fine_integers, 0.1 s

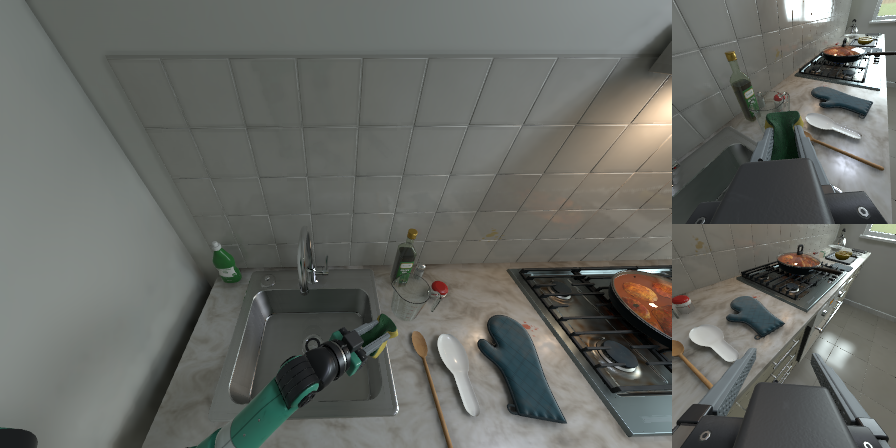R 535 -200 1112, 84 0 -54, 0 -100 0, 80. L 478 210 1151, 91 3 -42, 3 -100 0, 29. Base. Head 55 41. Camera 248 69 1727, 43 62 -66, 82 -57 0
53463,-19962,111169,27568,-1,15062,8000,47794,20995,115092,-26364,-405,-16806,2936,0,0,0,9653,7213

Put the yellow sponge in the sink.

53463,-19961,110819,27565,-3,15063,8000,47794,20995,114742,-26364,-405,-16807,2723,19,-13,0,9650,7213
